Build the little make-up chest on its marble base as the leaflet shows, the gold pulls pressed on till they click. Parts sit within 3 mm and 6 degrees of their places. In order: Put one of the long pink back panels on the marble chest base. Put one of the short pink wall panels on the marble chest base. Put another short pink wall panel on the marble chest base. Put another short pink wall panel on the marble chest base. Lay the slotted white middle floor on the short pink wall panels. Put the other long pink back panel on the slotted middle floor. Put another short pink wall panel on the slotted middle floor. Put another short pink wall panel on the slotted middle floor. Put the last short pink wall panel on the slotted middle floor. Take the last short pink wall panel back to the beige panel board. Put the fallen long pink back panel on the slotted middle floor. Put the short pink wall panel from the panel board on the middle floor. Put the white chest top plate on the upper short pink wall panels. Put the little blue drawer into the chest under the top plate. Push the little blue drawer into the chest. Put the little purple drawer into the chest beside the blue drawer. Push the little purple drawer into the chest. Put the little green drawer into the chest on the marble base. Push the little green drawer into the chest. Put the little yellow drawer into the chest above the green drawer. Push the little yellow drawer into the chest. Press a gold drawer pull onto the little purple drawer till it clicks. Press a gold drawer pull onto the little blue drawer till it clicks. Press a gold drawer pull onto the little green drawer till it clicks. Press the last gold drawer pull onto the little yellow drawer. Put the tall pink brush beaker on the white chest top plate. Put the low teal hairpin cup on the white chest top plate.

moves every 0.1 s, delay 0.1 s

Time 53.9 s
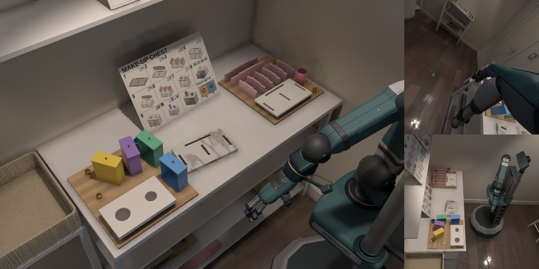C546 R546738403500600499406500466096t515488623i521606624m504606625e650659447

hold
R500498500
R500493500e500493500
R500486500e500485500
R500480500e500480500
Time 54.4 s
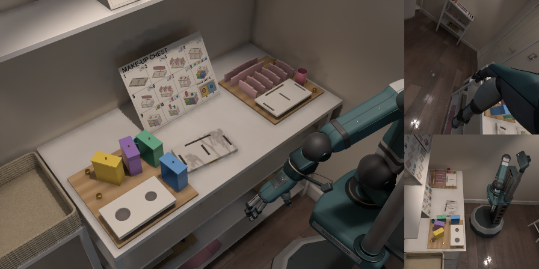C546 R546735403500600499406500466096t515488623i521606624m504606625e651658447

R500475500e501480501
R500475500e502480501
R500479500e501480500
R500480500e500480500
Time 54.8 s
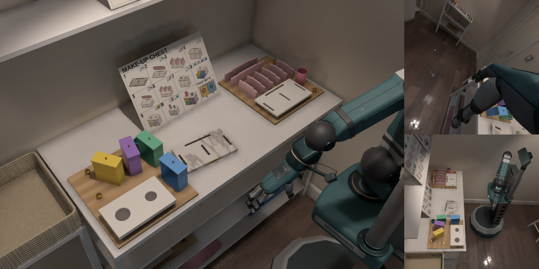C546 R546725403500600499406500465096t515488623i521606624m504606625e651649447

R500481500e500480500
R500481500e500480500
R500480500e500480500
R500479500e501480500
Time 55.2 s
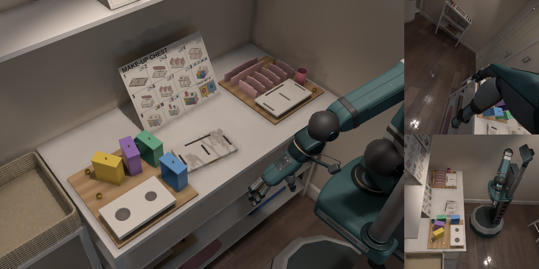C546 R546716403500600499406500465096t515488623i521606624m504606625e651640447

R501481500e500480500
R500480500e500480500
R500482500e499480500
R500488501e498480499
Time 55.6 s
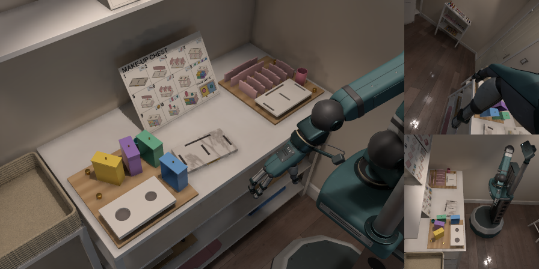C546 R546707403500600499406500465096t515488623i521606624m504606625e651631447

R500495501e498488499
R500499500
hold
hold
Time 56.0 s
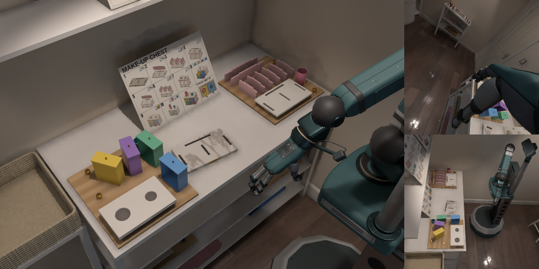C546 R546705403500600499406500466096t515488623i521606624m504606625e650626447

hold
R496502501500501499500t500504501i500496501m500495500
R491506503501501498500t500512501i500488501m500488500
R483511505502502496500t500510501i500486501m500488500
R474515507502503495500t500512500i500489500m500488500
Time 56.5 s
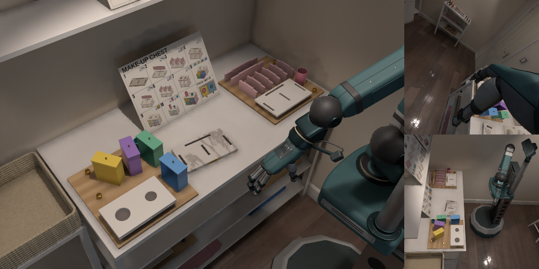C546 R544707404502600500406502466092t515493624i521600626m504601625e648625446

R464520509503504494500t500511500i500489500m500488500
R454524512503504494500t500512500i500489500m500488500
R446526514503504496500t500512500i500489500m500488500
R441528516502504497500t500511500i500489500m500488500
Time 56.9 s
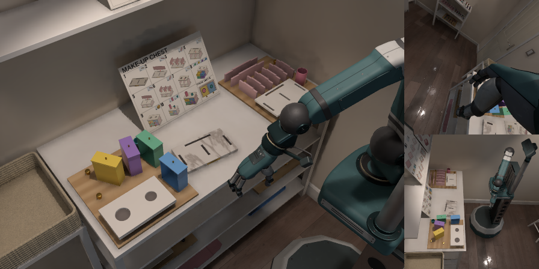C546 R529715407511599504405512472062t515507624i521584626m504585625e628625439

R440529518502504498500t500510500i500488500m500488500
R440530520502504500500t500510500i500488500m500488500
R441532522502503501500t500509500i500494500m500495500
R443532523501503502500t500508500i500496500m500495500
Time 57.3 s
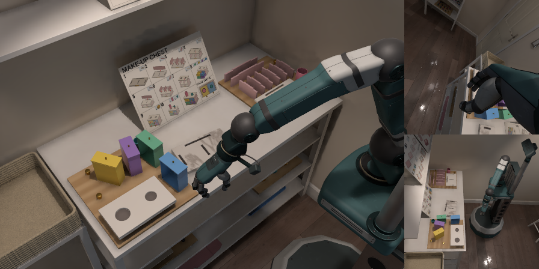C546 R503728414516598506404517478035t515520625i521570626m504570625e600632435

R448531524501503503500t501507498i500493498m500496499
R455529523501503503500t500503500i500498500m500498500
R464524520501502503500t500508498i500494498m500497499
R473519517501502504500t499499501i500502501m500500501
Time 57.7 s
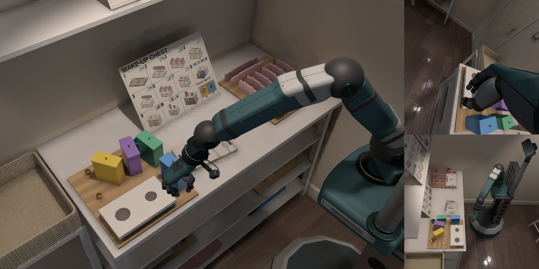C546 R481742424515599507403516483020t516529624i521563625m504565625e579645436

R483513512
R490507508500501502500m500501500
R495503504
hold
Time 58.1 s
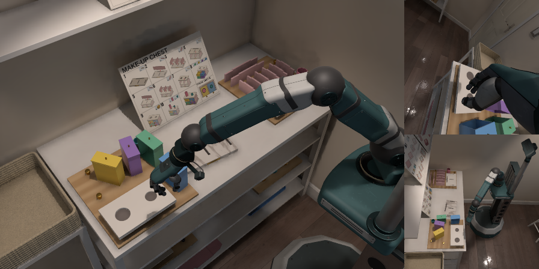C546 R472748429513599508402514485021t515529624i521565626m504565626e572652437

hold
hold
hold
hold
B501500495
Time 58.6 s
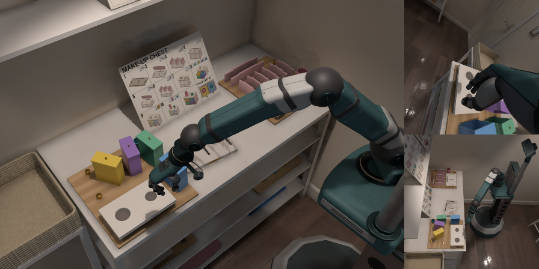C546 R471749429512599508402513485022t515528625i521565626m504565625e571652438

B503500486
B505500475
B506500466
R500500501 B508500457
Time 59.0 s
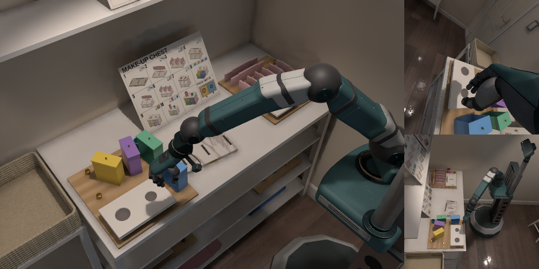C546 R471749440512599507401513491022t515528625i521565626m504565625e571652441

B510500449
R500500502 B511499442
B512499436
B513499431
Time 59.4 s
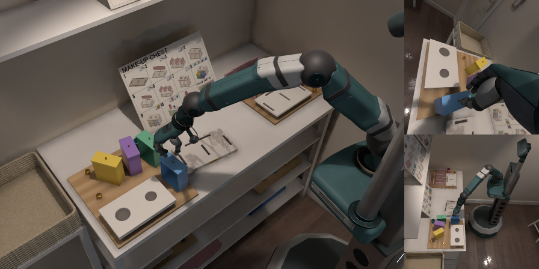C546 R472749472513599505401513507022t515528625i521565626m504565625e571652456

B514499426
B515499423
B516499422
B516499421
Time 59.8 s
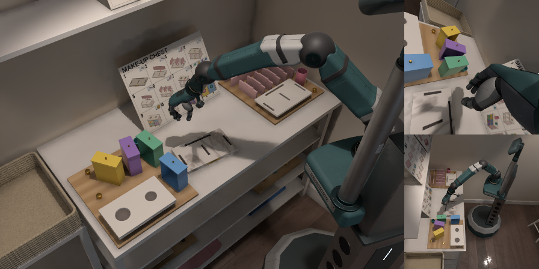C546 R483749516514599502405513529022t515528625i521565626m504565625e575652477

R501500501 B515499422
B514499423
B514499427
B513499432
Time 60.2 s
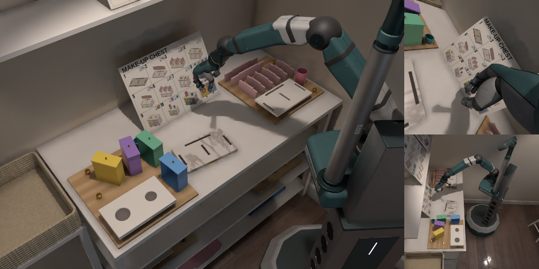C546 R504749557514599498415513551022t515528625i521565626m504565625e585652497

B512499438
R500499499 B511499444
B510499452
B508499460
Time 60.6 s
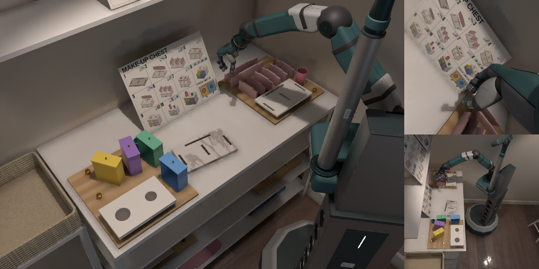C546 R527748585514599496426513566022t515528625i521565626m504565625e596652512

R500500500 B506500469
B504500478
R500500499 B502500488
R499500499 B504500498
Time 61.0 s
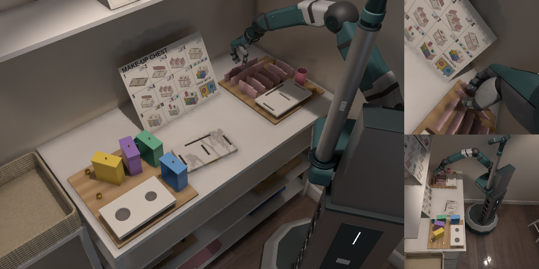C546 R539749597513599495432513572022t515528625i521565626m504565625e603652519

R499499499 B514500505
B524500509
B526500510
B517500508
